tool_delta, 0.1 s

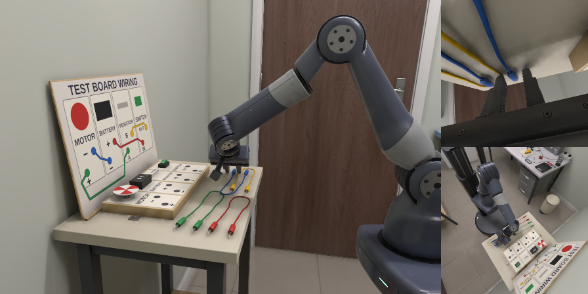R 42 331 972, 14 67 72, -98 2 18, 26. Base. Camera 349, 0 26 97, 100 -1 0

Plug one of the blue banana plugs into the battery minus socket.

R500500501499500500474 B500500500
